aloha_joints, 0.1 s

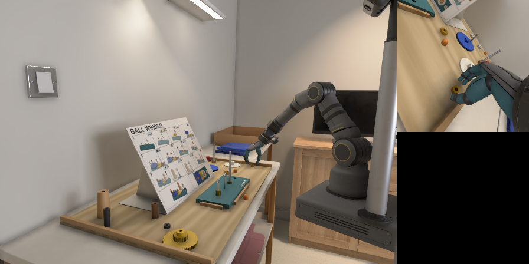R joints 20 29 1 100 50 43 -97, 526 -60 33, 0 0 -100, 75 66 0, 31, tips 13 17 105, 20 61 105, 6 61 105. Torso joints 440. Base. Camera -215 1056 391, 71 -69 -15, -70 -72 1
[0.352, 0.513, 0.012, 1.746, 0.879, 0.748, -1.692, 0.39, 0.013, 0.017, 0.105, 0.020, 0.061, 0.105, 0.006, 0.061, 0.105, 0.440, 0.000, 0.000, 0.000]

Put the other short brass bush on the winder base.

[0.356, 0.537, 0.017, 1.752, 0.903, 0.727, -1.727, 0.39, 0.013, 0.017, 0.105, 0.020, 0.061, 0.105, 0.006, 0.061, 0.105, 0.440, 0.000, 0.000, 0.000]
